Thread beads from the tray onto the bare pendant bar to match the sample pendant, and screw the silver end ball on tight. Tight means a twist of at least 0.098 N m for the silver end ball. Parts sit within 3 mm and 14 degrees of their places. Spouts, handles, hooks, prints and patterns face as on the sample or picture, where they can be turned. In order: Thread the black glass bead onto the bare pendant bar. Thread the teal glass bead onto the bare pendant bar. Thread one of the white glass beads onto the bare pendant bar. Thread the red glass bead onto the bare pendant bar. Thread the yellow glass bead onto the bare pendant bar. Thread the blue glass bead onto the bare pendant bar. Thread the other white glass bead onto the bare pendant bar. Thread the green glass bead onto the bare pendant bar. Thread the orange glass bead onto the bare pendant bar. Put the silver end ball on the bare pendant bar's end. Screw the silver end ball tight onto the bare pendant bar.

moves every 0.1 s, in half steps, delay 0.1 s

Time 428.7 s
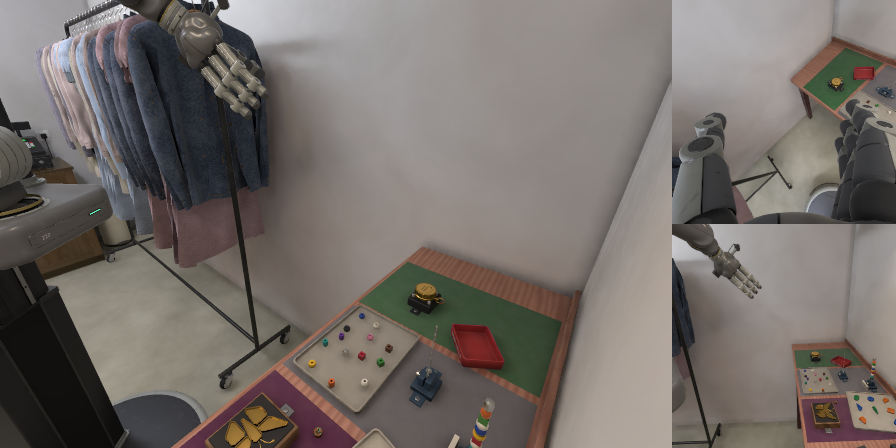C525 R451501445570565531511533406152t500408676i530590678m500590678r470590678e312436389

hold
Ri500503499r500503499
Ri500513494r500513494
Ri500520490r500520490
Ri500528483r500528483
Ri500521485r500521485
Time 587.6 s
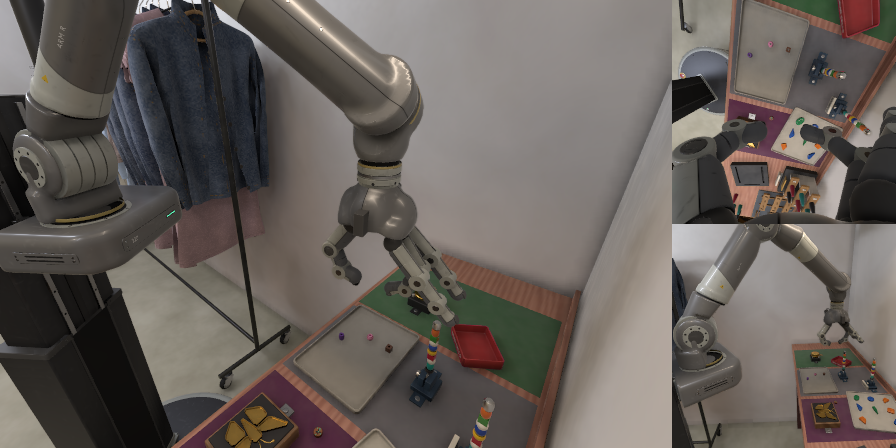C525 R513574350500600500588500453040t500467658i530625657m500531660r470623658e431454371

hold
hold
hold
hold
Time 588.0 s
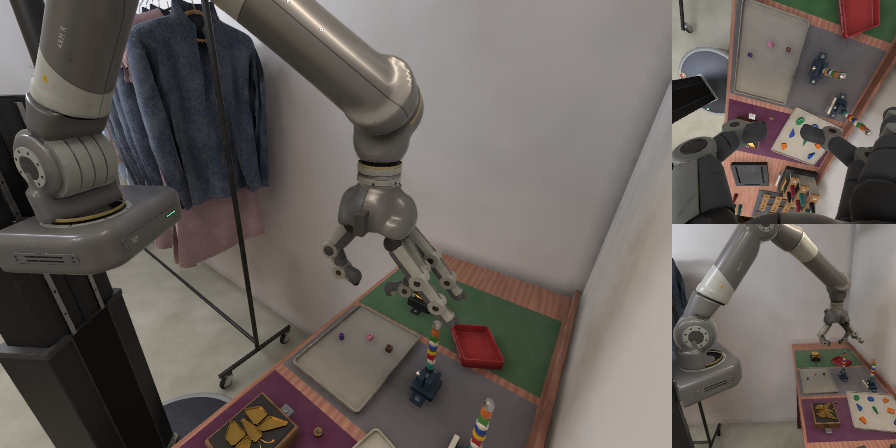C525 R513574350500600500588500453040t500467658i530625657m500531660r470623658e431454371

hold
hold
hold
hold
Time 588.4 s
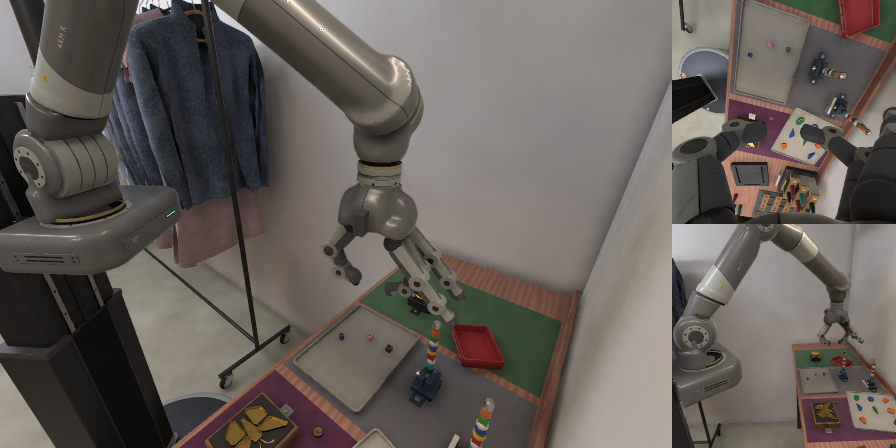C525 R513574350500600500588500453040t500467658i530625657m500531660r470623658e431454371

done
